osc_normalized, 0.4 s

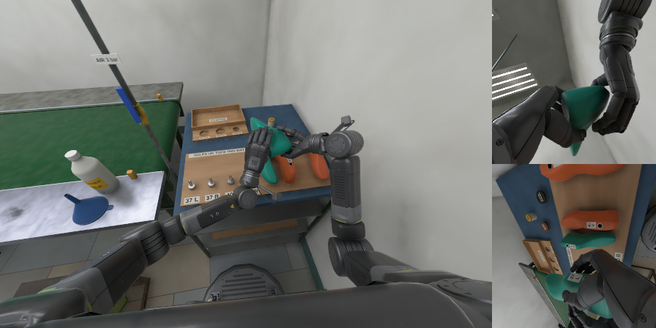R 525 -169 1068, 69 72 3, 16 -11 -98, 42, tips 17 20 124, 21 75 125, 4 77 125, -12 79 122, -27 79 109. L 511 -124 1066, 92 -40 -3, -1 5 -100, 44, tips 16 -15 124, 21 -75 125, 4 -75 125, -13 -73 122, -27 -72 109. Base. Head -5 50. Camera 71 -8 1455, 64 -5 -77, -8 -100 0

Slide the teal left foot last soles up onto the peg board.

[0.001, -0.167, -0.007, -0.026, -0.011, 0.002, -0.22, -0.006, -0.018, 0.000, 0.000, 0.019, 0.000, 0.000, 0.006, 0.001, 0.000, 0.000, 0.000, 0.000, 0.024, 0.001, -0.006, 0.085, -0.006, 0.082, 0.016, -0.001, 0.38, -0.007, -0.007, -0.003, 0.000, 0.000, 0.000, 0.000, 0.000, 0.000, 0.003, 0.007, 0.000, 0.000, 0.000, 0.000, 0.000, 0.000, 0.000, 0.000, 0.000]
